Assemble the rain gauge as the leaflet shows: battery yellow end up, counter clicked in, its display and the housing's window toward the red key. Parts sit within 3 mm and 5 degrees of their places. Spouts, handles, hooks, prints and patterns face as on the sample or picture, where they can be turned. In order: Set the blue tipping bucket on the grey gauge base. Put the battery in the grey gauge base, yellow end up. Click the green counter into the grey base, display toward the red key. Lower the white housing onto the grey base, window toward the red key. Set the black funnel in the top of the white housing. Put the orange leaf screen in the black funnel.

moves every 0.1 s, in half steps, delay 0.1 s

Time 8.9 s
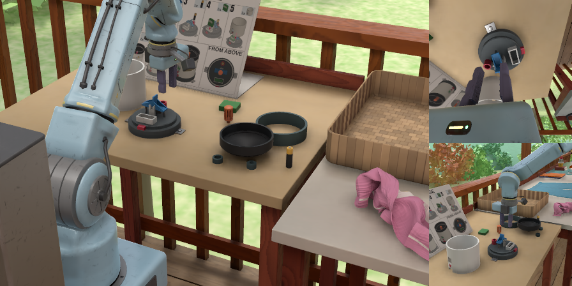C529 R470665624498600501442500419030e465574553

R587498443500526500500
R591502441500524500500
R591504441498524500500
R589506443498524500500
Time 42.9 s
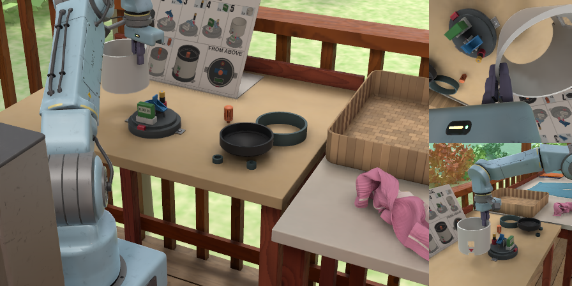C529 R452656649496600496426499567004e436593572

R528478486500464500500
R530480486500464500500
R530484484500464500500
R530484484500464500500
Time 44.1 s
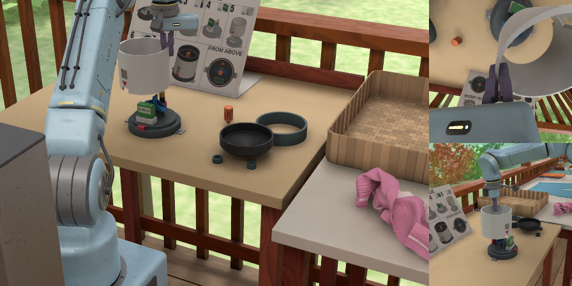C529 R470647640500600493401500489004e449584565

R516504492498466502500
R512508494498470500500
R508510494498476500500
R504514496498484502500
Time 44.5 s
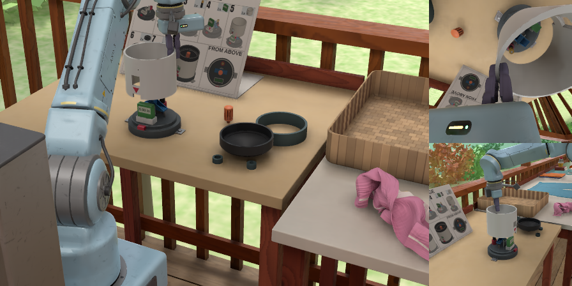C529 R474649638502600492406499465004e452583564

R502526500498492502500
R500540500
R498540500
R500528498
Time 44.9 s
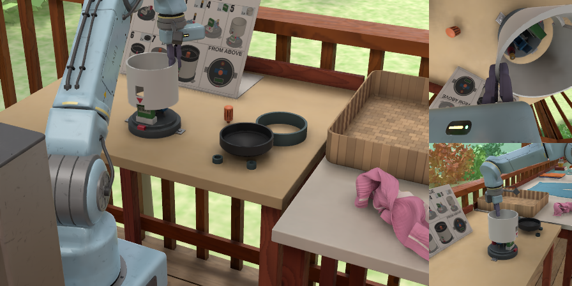C529 R474656638502600491408499460004e453585565

R500512500
R500504500
hold
hold
R500510500
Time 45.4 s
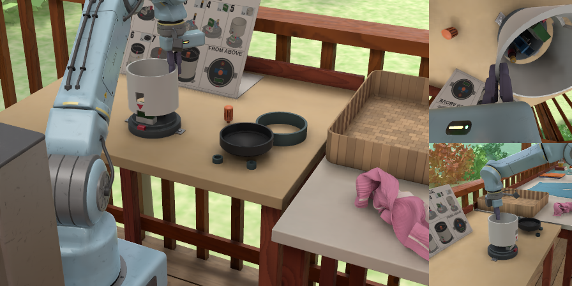C529 R474659638502600491408499460004e453586566

R498522502502500500500
R498526502
R498520502
R500516500
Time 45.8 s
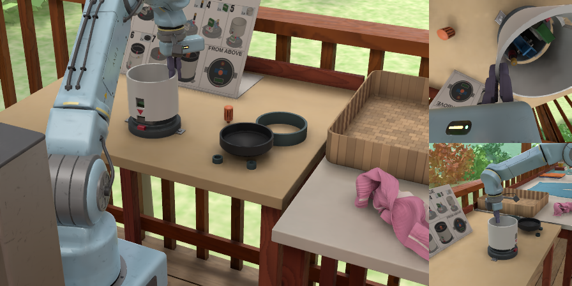C529 R474663638503600492408500460004e453587567

R500514500
R500510500
R500510500
R500510498
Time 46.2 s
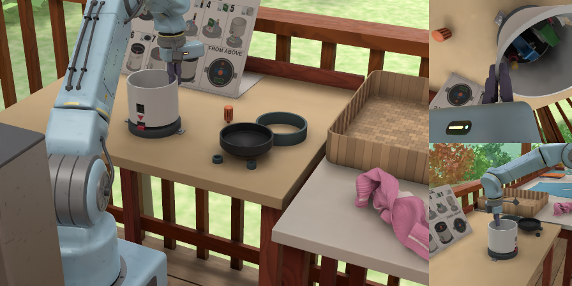C529 R474666638503600492408500460004e453588568

R500510498
R500506500
hold
hold
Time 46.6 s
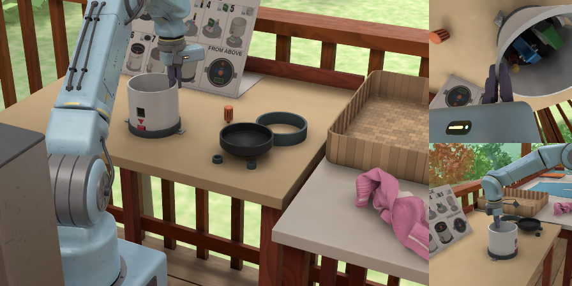C529 R474668638503600492408500460004e453589568

R498500500500500500510
hold
hold
hold
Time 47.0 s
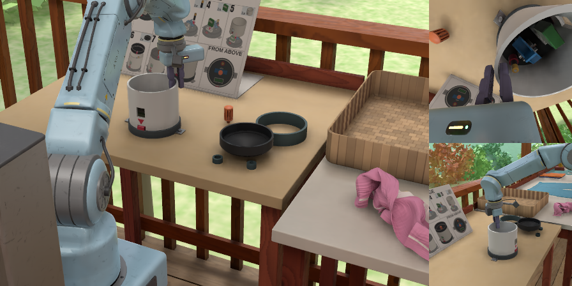C529 R474669638503600492408500460016e453589568

hold
hold
R498488498
R496472498
R498454498
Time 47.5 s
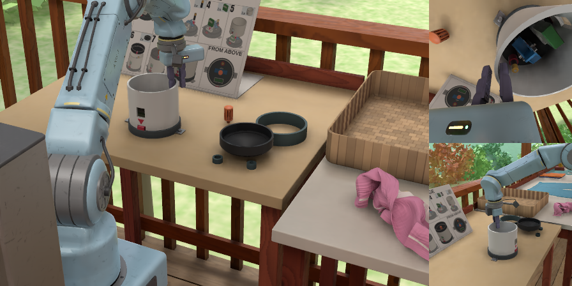C529 R474668638503600492408499460016e453588568

R504444498502500500503
R526450484502502500503
R548464469502506502503
R569484455502506502500
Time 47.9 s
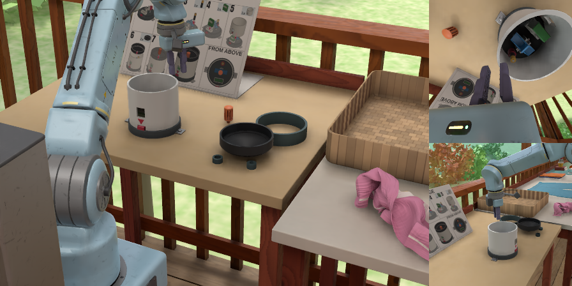C529 R475657637503600493408500461019e454584564

R583496445504506502500e532468468
R589508443504506502500e536474470
R587516443502506500500
R587522443502506500500
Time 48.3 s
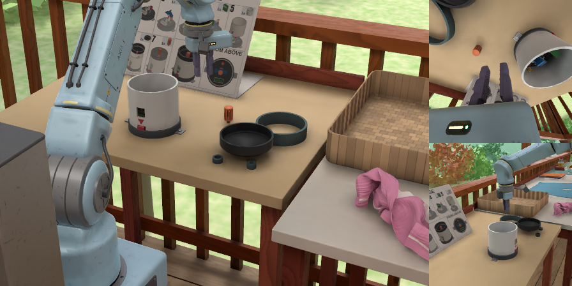C529 R492656626501600496406499465019e461577558

R585526443502506500500
R585532445502506502500
R583536447502506502500
R581540447502506500500
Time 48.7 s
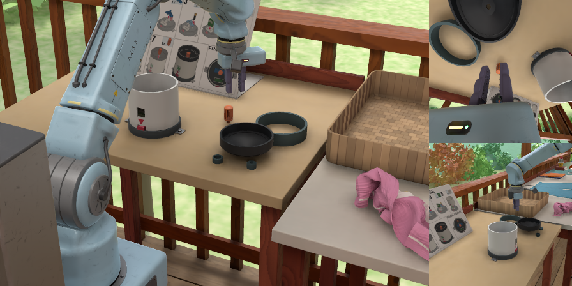C529 R511662613500600497405499469019e471576553

R571544453504506500500
R556544465
R544542473502504502500
R524536486502504500500
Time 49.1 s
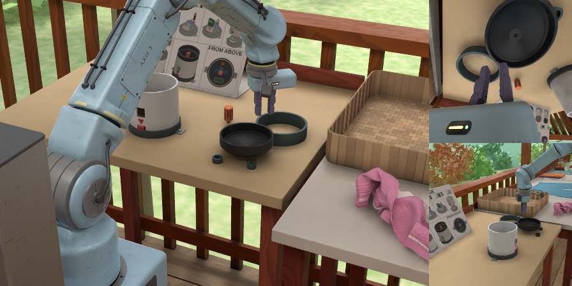C529 R526671603499600499404499473019e481578550

R514528492
R504514498500502500500
hold
hold
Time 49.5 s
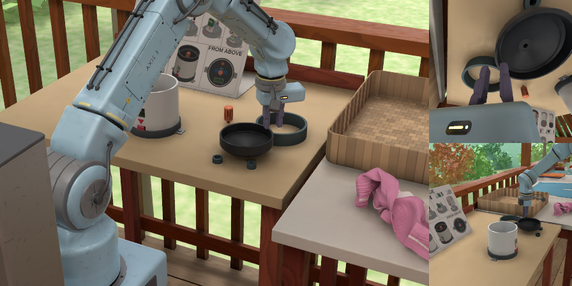C529 R530677601499600500403499475019e485581550

hold
R502512502
R502524504
R504528504
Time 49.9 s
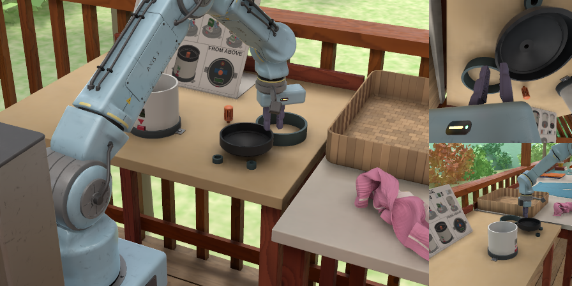C529 R530679601499600500403499475019e485582551

R504524502
R504520500
R502514502
R502506502
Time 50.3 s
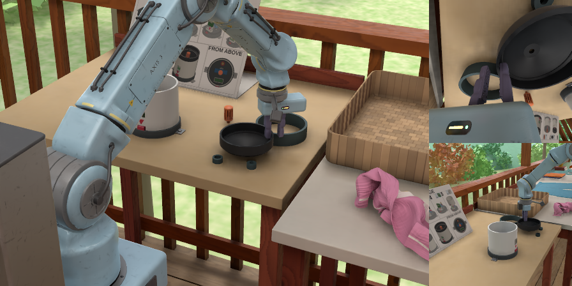C529 R531684602499600500403499475019e487585552

hold
hold
R500502500500500500481
hold
